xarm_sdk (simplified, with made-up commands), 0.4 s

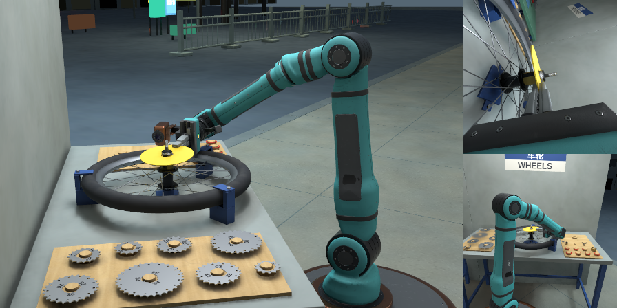R 560 -236 144, 62 78 -11, 7 8 99, 1. Camera 884 1357 601, -29 -92 -28, -95 30 0
arm.set_servo_cartesian([560.3, -235.9, 144.3, 96.1, -0.2, 141.2])
arm.set_gripper_position(11)

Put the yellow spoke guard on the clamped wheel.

arm.set_servo_cartesian([560.6, -236.6, 136.0, 96.1, -0.1, 141.3])
arm.set_gripper_position(2)
